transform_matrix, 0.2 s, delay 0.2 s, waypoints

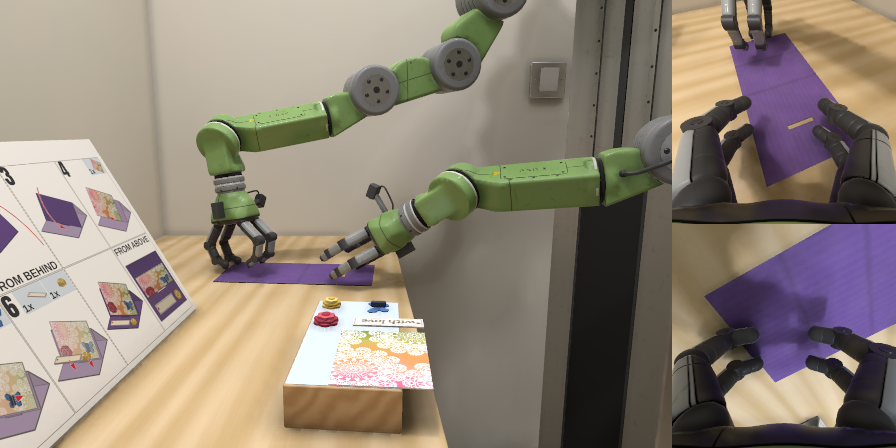R 590 -280 13, -10 14 -99, -57 80 17, 47, tips 18 -32 131, 18 32 130, -18 32 130, -18 -32 130. L 428 -166 36, 53 -65 -55, -79 -61 -5, 74, tips 18 45 147, 18 -45 147, -18 -45 146, -18 44 147. Base. Camera 807 667 274, -39 -90 -18, -92 40 -1
right matrix: -0.814 -0.572 -0.100 0.590 -0.581 0.802 0.140 -0.280 0.000 0.172 -0.985 0.013; gripper: 0.047; thumb: 0.018 -0.032 0.131; index: 0.018 0.032 0.130; middle: -0.018 0.032 0.130; ring: -0.018 -0.032 0.130
left matrix: 0.304 -0.794 0.527 0.428 -0.462 -0.607 -0.647 -0.166 0.833 -0.047 -0.551 0.036; gripper: 0.074; thumb: 0.018 0.045 0.147; index: 0.018 -0.045 0.147; middle: -0.018 -0.045 0.146; ring: -0.018 0.044 0.147
base: 0.000 0.000 0.000

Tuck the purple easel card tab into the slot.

right matrix: -0.818 -0.565 -0.104 0.590 -0.575 0.806 0.140 -0.280 0.005 0.174 -0.985 0.013; gripper: 0.048; thumb: 0.018 -0.032 0.130
left matrix: 0.304 -0.782 0.543 0.429 -0.480 -0.619 -0.622 -0.239 0.823 -0.072 -0.564 0.036; middle: -0.018 -0.046 0.147; ring: -0.018 0.045 0.147
